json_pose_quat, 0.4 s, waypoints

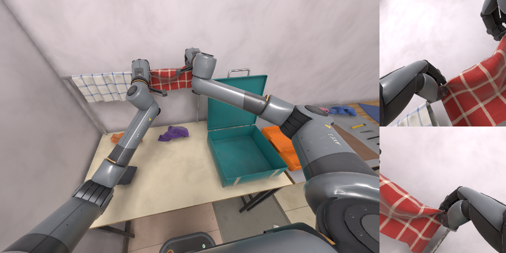R 779 -123 447, 67 1 -74, 74 1 67, 0, tips 17 42 121, 24 57 123, 6 59 123, -13 55 121. L 766 81 439, 88 1 -47, -47 -1 -88, 0, tips 18 -42 121, 24 -57 124, 6 -58 124, -14 -62 120. Base. Head -10 45. Camera 130 -14 682, 70 -12 -71, -17 -98 0
{"right": {"position": [0.779, -0.123, 0.447], "rotation": [0.250, 0.656, 0.664, 0.257], "gripper": 0.000, "thumb": [0.017, 0.042, 0.121], "index": [0.024, 0.057, 0.123], "middle": [0.006, 0.059, 0.123], "ring": [-0.013, 0.055, 0.121]}, "left": {"position": [0.766, 0.081, 0.439], "rotation": [0.366, -0.612, 0.600, -0.362], "gripper": 0.000, "thumb": [0.018, -0.042, 0.121], "index": [0.024, -0.057, 0.124], "middle": [0.006, -0.058, 0.124], "ring": [-0.014, -0.062, 0.120]}, "base": [0.000, 0.000, 0.000], "head": [-0.174, 0.786]}

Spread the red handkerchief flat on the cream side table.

{"right": {"position": [0.767, -0.122, 0.471], "thumb": [0.018, 0.046, 0.120], "index": [0.024, 0.054, 0.123], "middle": [0.006, 0.058, 0.123], "ring": [-0.013, 0.055, 0.120]}, "left": {"position": [0.757, 0.083, 0.466], "rotation": [0.352, -0.620, 0.608, -0.348], "thumb": [0.018, -0.047, 0.120], "index": [0.024, -0.054, 0.123], "middle": [0.006, -0.056, 0.124]}}
